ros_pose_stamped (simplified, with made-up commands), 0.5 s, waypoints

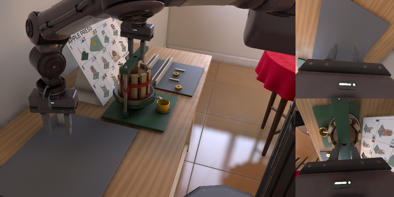R 503 -48 224, 0 0 -100, 99 10 0, 32. L 533 375 164, 0 0 -100, 91 42 0, 42. Base. Camera 99 827 663, 31 -78 -55, -92 -40 5
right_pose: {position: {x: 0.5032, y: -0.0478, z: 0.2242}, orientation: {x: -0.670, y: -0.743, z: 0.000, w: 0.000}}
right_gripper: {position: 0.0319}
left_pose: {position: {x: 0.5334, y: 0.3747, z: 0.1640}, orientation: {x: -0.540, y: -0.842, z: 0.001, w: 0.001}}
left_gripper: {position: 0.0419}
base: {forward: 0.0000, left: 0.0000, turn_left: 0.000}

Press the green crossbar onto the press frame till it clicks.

right_pose: {position: {x: 0.5013, y: -0.0486, z: 0.2142}, orientation: {x: -0.670, y: -0.743, z: -0.004, w: 0.003}}
right_gripper: {position: 0.0211}
left_pose: {position: {x: 0.5337, y: 0.3739, z: 0.1640}, orientation: {x: -0.542, y: -0.840, z: -0.001, w: 0.002}}
